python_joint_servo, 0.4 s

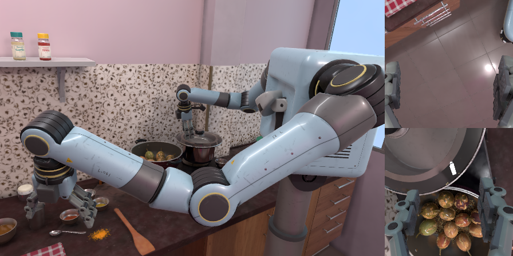R joints 4 56 95 44 -105 -17, 356 -579 300, -12 -22 -97, -34 93 -17, 71. L joints 48 8 69 22 -111 98, 612 249 382, 10 -25 -96, -99 -8 -8, 104. Torso joints 688. Camera 341 759 782, -1 -95 -32, -100 -1 6
right.servo_j([0.077, 0.973, 1.654, 0.760, -1.825, -0.305])
right.gripper.move(0.071)
left.servo_j([0.839, 0.136, 1.201, 0.382, -1.940, 1.702])
left.gripper.move(0.104)
torso.move(0.688)

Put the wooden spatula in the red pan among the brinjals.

right.servo_j([0.149, 0.859, 1.689, 0.758, -1.825, -0.001])
right.gripper.move(0.068)
left.servo_j([0.840, 0.137, 1.199, 0.384, -1.939, 1.702])
